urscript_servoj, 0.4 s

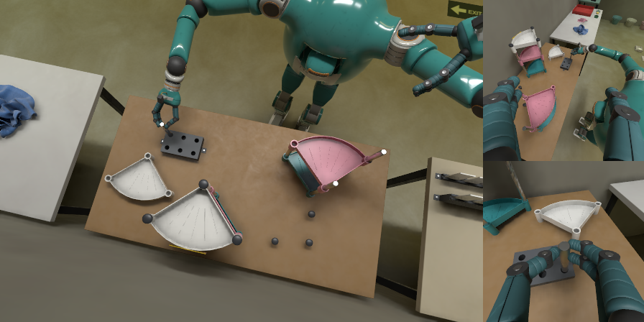R joints 22 73 0 102 -126 44 -68, 598 -472 153, 83 3 -56, 4 -100 1, 10, tips 0 -13 145, 12 14 147, -12 14 146. L joints 116 78 -10 99 -57 102 -70, 325 186 638, 41 -70 -58, -86 -51 0, 126, tips 0 75 145, 12 -74 147, -12 -74 147. Torso joints 441. Base. Camera 817 -18 1208, -19 -10 -98, -42 91 -1
servoj([0.3916, 1.2736, 0.0021, 1.7790, -2.1932, 0.7708, -1.1868]) # right
rq_move(234) # right
set_thumb([0.000, -0.013, 0.145]) # right
set_index([0.012, 0.014, 0.147]) # right
set_middle([-0.012, 0.014, 0.146]) # right
servoj([2.0224, 1.3639, -0.1704, 1.7336, -0.9987, 1.7808, -1.2300]) # left
rq_move(0) # left
set_thumb([0.000, 0.075, 0.145]) # left
set_index([0.012, -0.074, 0.147]) # left
set_middle([-0.012, -0.074, 0.147]) # left
set_torso([0.441])
set_base([0.000, 0.000, 0.0000])

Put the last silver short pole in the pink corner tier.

servoj([0.4145, 1.3247, 0.0428, 1.8361, -2.0899, 0.8310, -1.2268]) # right
rq_move(255) # right
set_thumb([0.000, 0.002, 0.138]) # right
set_index([0.012, 0.001, 0.142]) # right
set_middle([-0.012, 0.003, 0.142]) # right
servoj([2.0103, 1.3654, -0.1672, 1.7379, -0.9978, 1.7768, -1.2322]) # left
set_torso([0.442])
set_base([0.000, 0.000, -0.0001])
